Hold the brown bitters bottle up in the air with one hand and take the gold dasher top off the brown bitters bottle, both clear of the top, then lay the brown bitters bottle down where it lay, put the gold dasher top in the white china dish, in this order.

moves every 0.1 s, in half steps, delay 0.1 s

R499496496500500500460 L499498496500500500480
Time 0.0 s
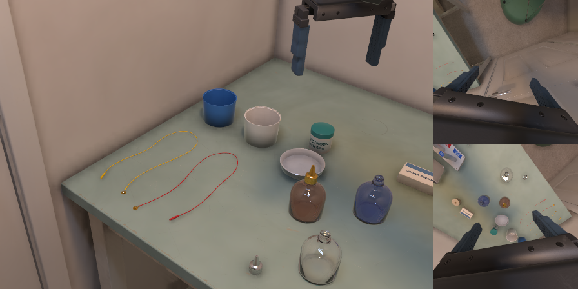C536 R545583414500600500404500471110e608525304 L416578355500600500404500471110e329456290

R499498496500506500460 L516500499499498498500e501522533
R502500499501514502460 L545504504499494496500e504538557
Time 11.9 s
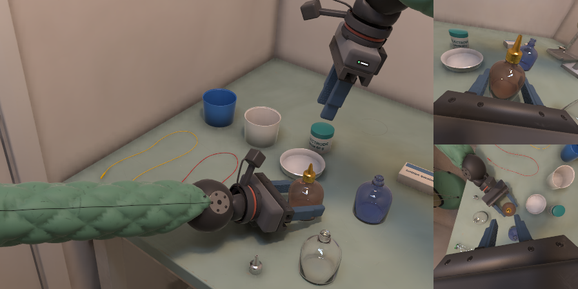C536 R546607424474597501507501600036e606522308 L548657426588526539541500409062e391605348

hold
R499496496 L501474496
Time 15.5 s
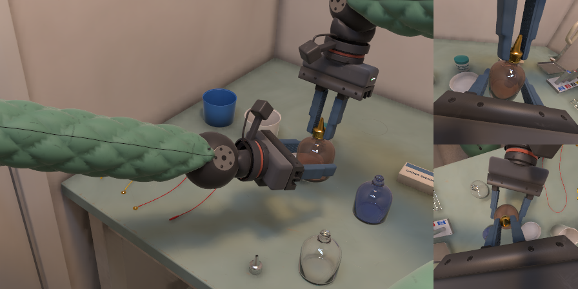C536 R546619423485597479418500557020e600527322 L548632424588526539541499409062e391572354

R504496493499398498500
R503496495499396498500
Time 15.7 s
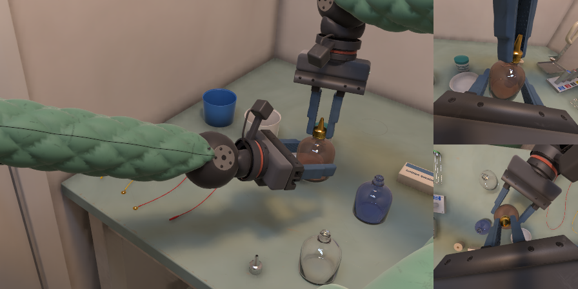C536 R546619423493597475403499524020e598526325 L548632424588526539540500409062e391572354

R503496495499398498500
R503494495499396498500
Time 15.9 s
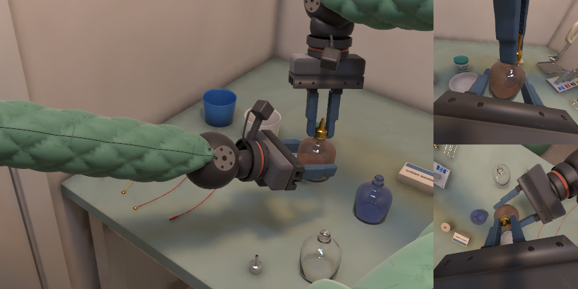C536 R546619423503597475401499486020e596524327 L549632424588526539540500408062e391572354

R503496495499398498500
R505496496499398498500
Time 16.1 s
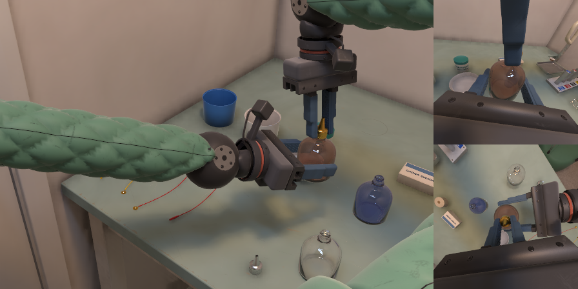C536 R546619423512597478413499450020e595524328 L549632424589526539540500408062e391573354

R505496496501400498500
R505496496501398498500
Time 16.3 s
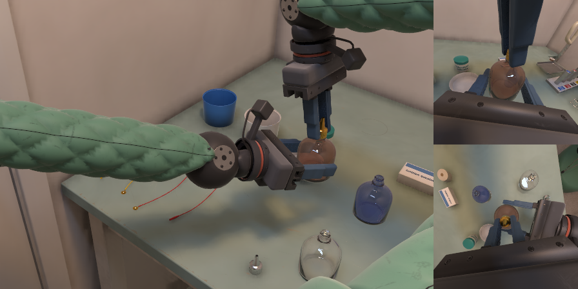C536 R546619423519597484438499422020e596524327 L549632424588526539540500408062e391573354

R503496497501396498500
R504496499501396498500
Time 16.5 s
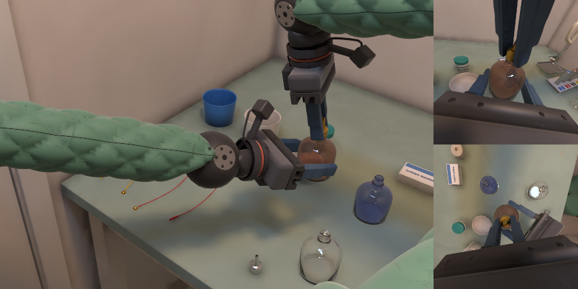C536 R546619423523597492471499404020e598525325 L549632424588526539540500408062e391573354

R504496499501396498500
R504496499501398498500
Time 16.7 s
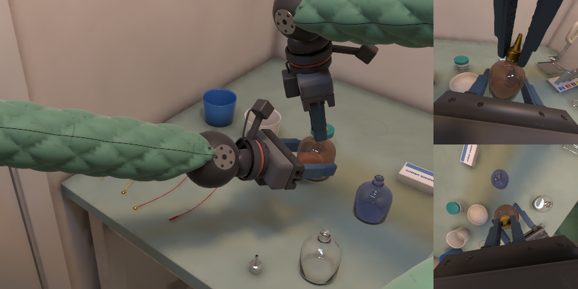C536 R546619423524597502509500400020e601528321 L549632425588526539540500408062e391573354

R504496499501398498500
R504496499501400498500e533564463
